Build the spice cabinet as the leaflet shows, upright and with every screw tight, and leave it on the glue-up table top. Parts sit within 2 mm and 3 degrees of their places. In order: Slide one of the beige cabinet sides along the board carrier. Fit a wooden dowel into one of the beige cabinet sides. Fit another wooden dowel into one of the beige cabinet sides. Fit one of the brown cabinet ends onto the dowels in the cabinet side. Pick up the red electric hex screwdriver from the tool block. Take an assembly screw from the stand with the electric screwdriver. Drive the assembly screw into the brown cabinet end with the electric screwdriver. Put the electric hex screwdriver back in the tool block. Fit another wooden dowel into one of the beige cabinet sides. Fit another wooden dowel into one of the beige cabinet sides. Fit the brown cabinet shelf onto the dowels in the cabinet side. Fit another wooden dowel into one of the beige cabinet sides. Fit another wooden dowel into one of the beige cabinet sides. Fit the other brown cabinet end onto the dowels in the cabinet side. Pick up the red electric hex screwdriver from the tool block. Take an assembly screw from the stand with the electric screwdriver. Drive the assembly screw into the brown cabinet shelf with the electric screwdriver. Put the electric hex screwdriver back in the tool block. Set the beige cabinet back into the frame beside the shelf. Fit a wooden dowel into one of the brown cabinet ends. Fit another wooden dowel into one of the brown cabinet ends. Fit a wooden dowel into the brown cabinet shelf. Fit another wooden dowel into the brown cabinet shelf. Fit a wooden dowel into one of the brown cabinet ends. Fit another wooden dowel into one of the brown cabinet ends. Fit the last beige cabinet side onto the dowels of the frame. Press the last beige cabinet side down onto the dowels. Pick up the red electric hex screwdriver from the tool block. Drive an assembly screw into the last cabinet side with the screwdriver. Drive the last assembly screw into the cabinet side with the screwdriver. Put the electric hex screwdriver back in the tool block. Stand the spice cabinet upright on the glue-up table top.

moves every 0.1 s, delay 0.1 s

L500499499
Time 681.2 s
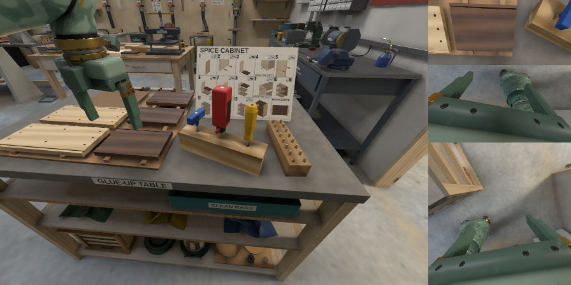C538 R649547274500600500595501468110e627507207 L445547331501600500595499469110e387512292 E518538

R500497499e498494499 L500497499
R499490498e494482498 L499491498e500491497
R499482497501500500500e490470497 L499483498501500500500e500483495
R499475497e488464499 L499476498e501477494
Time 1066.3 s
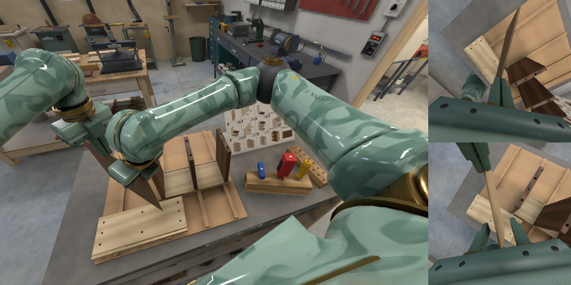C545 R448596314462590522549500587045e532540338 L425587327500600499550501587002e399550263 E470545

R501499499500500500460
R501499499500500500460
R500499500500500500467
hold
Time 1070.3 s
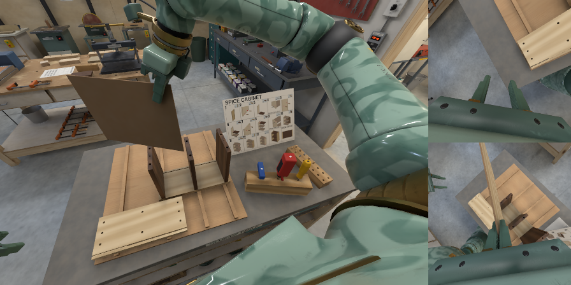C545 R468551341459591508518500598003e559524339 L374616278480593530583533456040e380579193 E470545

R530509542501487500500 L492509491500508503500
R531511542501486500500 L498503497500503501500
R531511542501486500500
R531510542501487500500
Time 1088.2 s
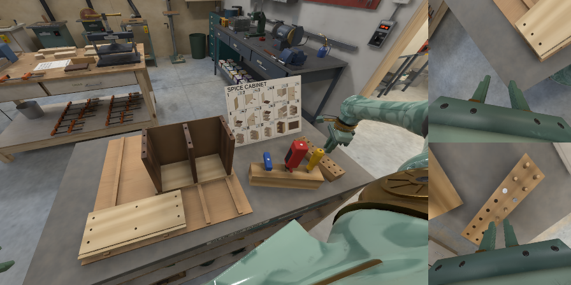C545 R625635373501600501523499597018e615547308 L372619272480592533577536448040e376565182 E470545

R498517498
R499514498
R500508499
hold
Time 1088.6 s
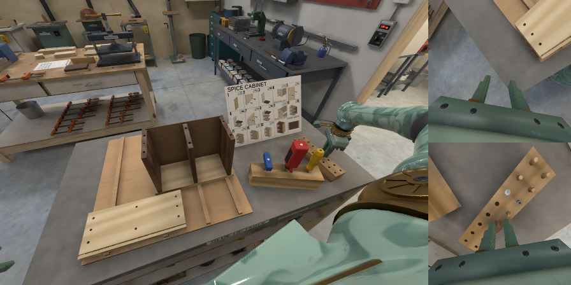C545 R624642372500600500524500597018e613552310 L372619272480592533577536448040e376565182 E470545

hold
R500499500500500500482
hold
hold
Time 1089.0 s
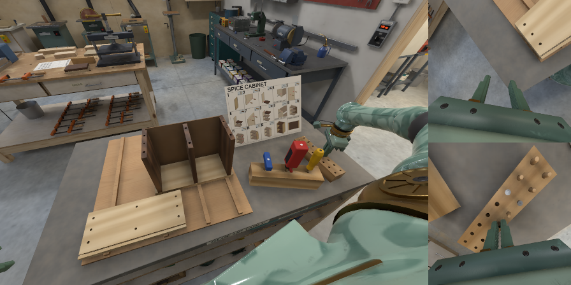C545 R624642372500600499524501597006e613552310 L372619272479592533577536448040e376565182 E470545

hold
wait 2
R500492500
R499483500
R494473499
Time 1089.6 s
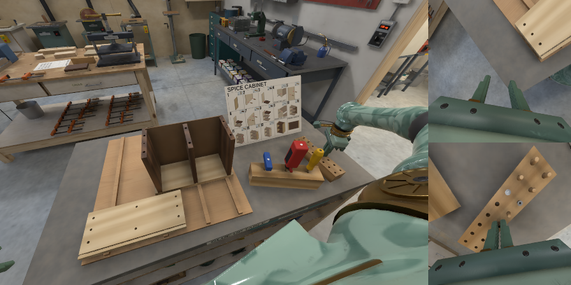C545 R624640372500600499524500597006e614549309 L372619272479592533577536448040e376565182 E470545

R487467497
R474467495
R460469495
R453472494
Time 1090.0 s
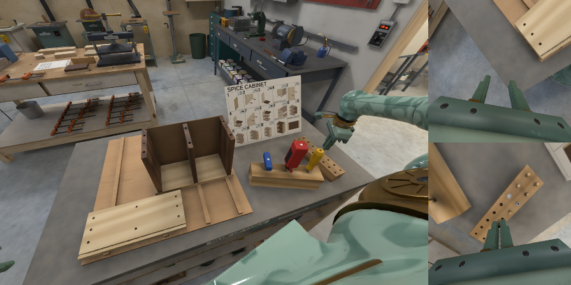C545 R618628372500600500524500597006e617542305 L372619272479592533577536448040e376565182 E470545

R452472494
R452472493
R452473494
R452473494
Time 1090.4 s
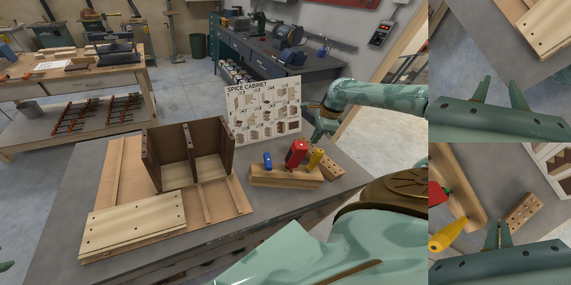C545 R599616369501600500524499597006e619537303 L372619272479592533577536448040e376565182 E470545

R452473494
R452473494
R452473494
R452473494
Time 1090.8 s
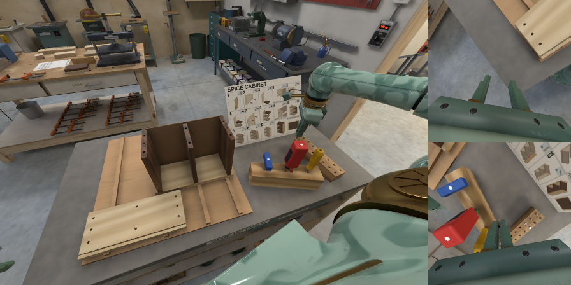C545 R576603366500600500524499597006e616540307 L372619272479592533577536448040e376565182 E470545

R452472494e484511520
R452473494e480508523
R452474494e476506525
R451477494
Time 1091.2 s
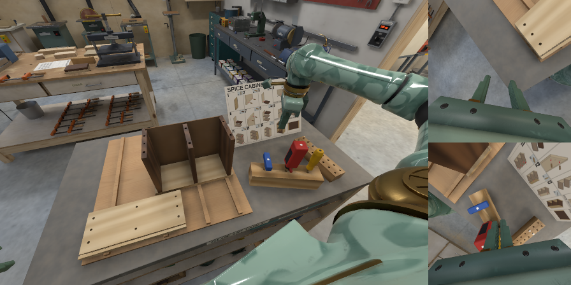C545 R556591364500600501524499597006e608544316 L372619272479592533577536448040e376565182 E470545

R449479494499500501500
R448483494
R447485494
R447489493500500500500
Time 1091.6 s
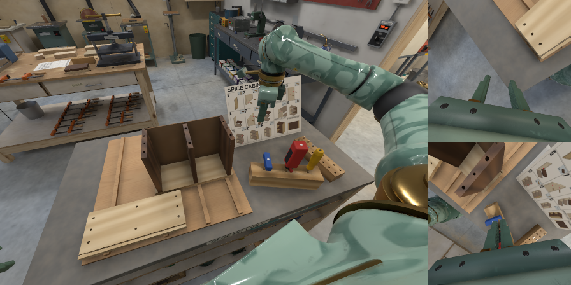C545 R534583362500600500524500597006e593545328 L372619272479592533577536448040e376565182 E470545

R447492493
R446496493
R445499493
R446501494
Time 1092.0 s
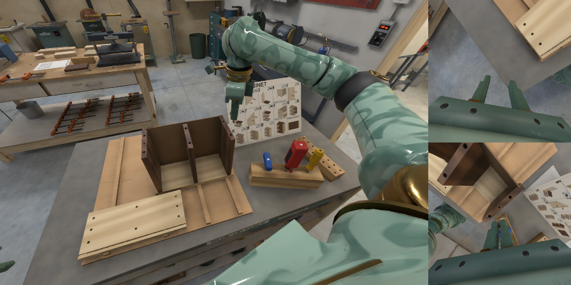C545 R511580359501600500524500597006e575544336 L372619272479592533577536448040e376565182 E470545

R445503494
R446504494e451505506
R446505493
R446505493
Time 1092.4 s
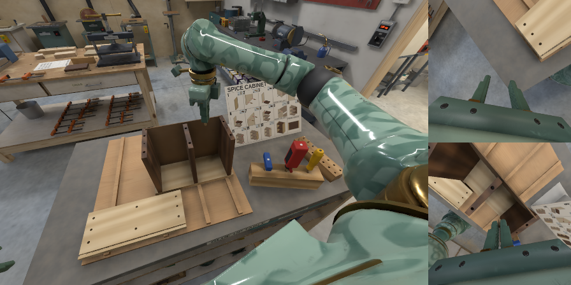C545 R487581356501600500524500597006e553545339 L372619272479592533577536448040e376565182 E470545

R446505494
R446505494
R446505494
R445505494e444503482
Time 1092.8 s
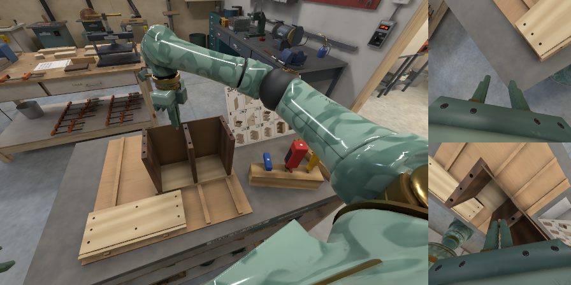C545 R464583354501600500524500597006e530544336 L372619272479592533577536448040e376565182 E470545

R447504494
R457504495
R469502497
R484502499
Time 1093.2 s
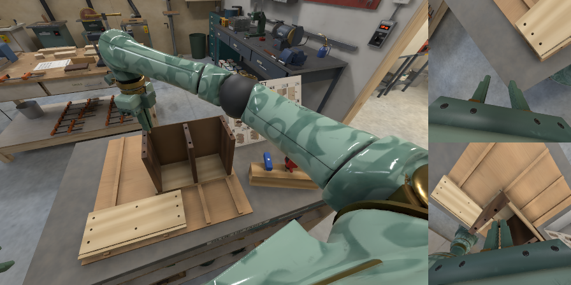C545 R444584351501600500524500597006e510543327 L372619272479592533577536448040e376565182 E470545

hold
hold
hold
hold
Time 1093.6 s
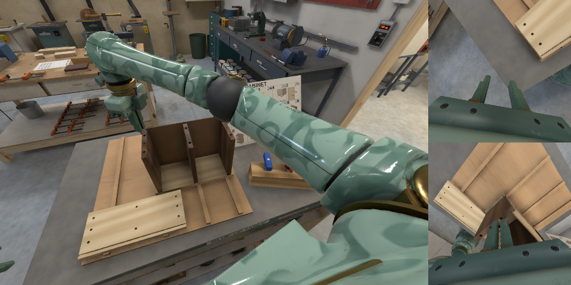C545 R441585351500600500524500597006e509543326 L372619272479592533577536448040e376565182 E470545

hold
hold
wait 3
R501500500
R502502501
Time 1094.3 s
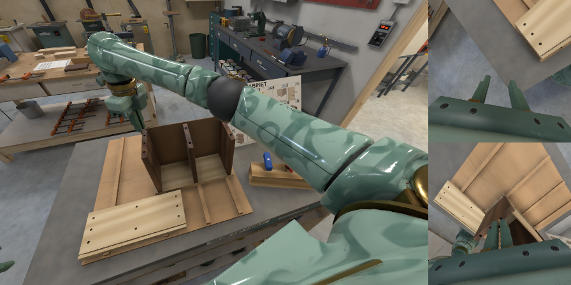C545 R442585351500600500524500597006e509543326 L372619272480592533577536448040e376565182 E470545

R502504502
R502505502
R502505501
R501505500
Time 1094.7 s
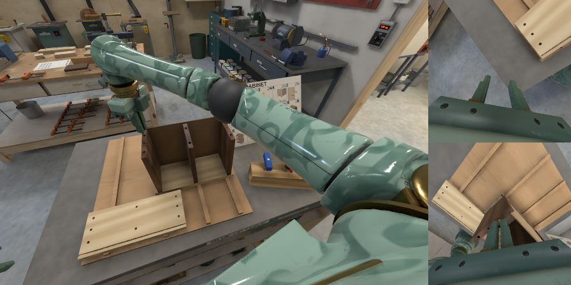C545 R442587352500600500524500597006e510544327 L372619272480592533577536448040e376565182 E470545

R501505500
R500506500
R501506500
R501507501
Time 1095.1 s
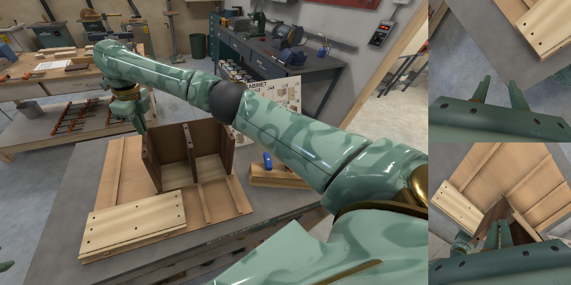C545 R442589352500600500523500597006e510545327 L372619272480592533577536448040e376565182 E470545

R501509501
R501509501
hold
R500500501500500500500
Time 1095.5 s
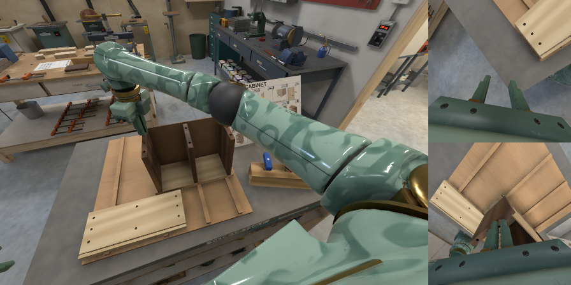C545 R442590352500600500523500597006e509546327 L372619272479592533577536448040e376565182 E470545

R501500501
hold
hold
hold
hold
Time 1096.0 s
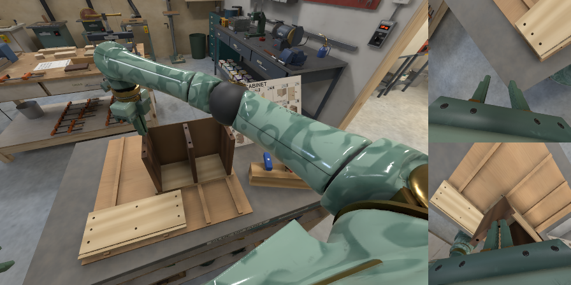C545 R442589352500600500523500597006e510546327 L372619272480592533577536448040e376565182 E470545

R501500500500500500512
hold
hold
hold
hold
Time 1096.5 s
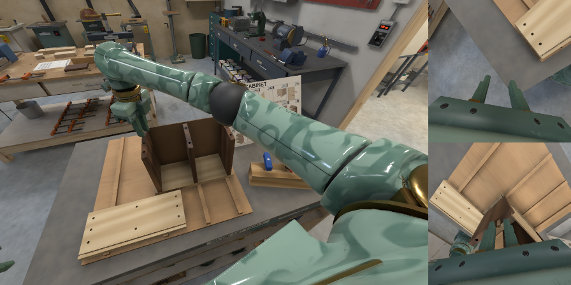C545 R442590352500600500524500597018e510546327 L372619272480592533577536448040e376565182 E470545

R501492500
R501483500
R500485500
hold
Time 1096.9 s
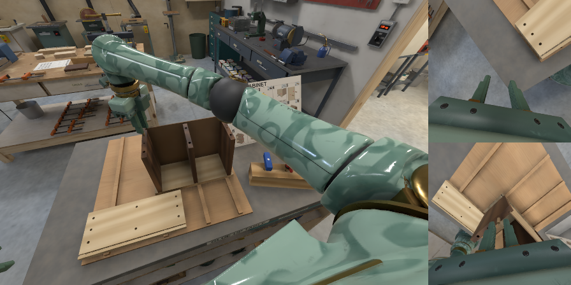C545 R442585352500600500523500597018e510543327 L372619272479592533577536448040e376565182 E470545

R500499499
R501500500500500500482
R501500500
hold
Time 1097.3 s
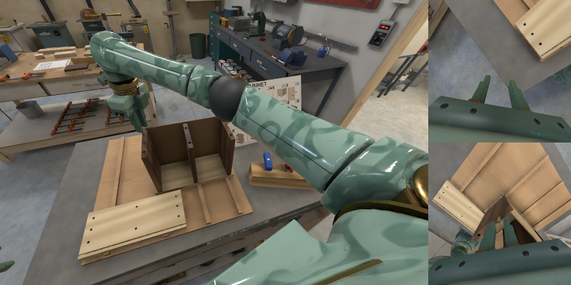C545 R442585352500600500523500597018e510543327 L372619272480592533577536448040e376565182 E470545

hold
hold
hold
hold
hold
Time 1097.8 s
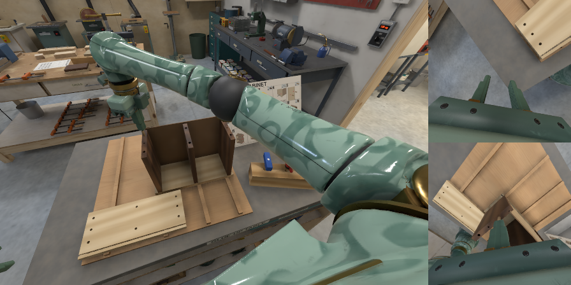C545 R442585352500600500523500597000e510543327 L372619272480592533577536448040e376565182 E470545

hold
R500501500
R500504500
R501507499
R501509499
R501510500
